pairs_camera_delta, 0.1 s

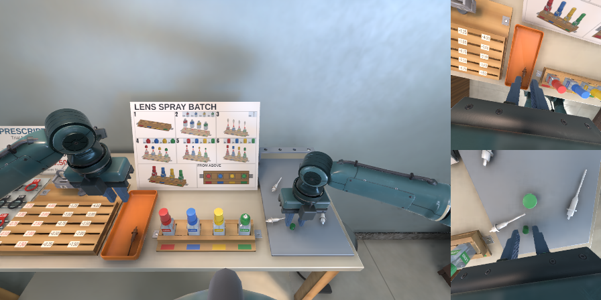R 197 202 567, 0 77 63, 100 0 1, 27. L -260 113 485, -1 69 72, 100 -1 2, 20. Base. Head 0 40. Camera 1361, 0 -76 -64

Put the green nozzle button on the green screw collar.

R: position x=+0 y=+12 z=+10 rotation rx=+0.1 ry=-0.1 rz=+0.0 | L: rotation rx=+0.1 ry=+0.0 rz=+0.0 | base forward=+0 left=+0 turn_left=+0.0 | head pan=-0.1 tilt=+0.0
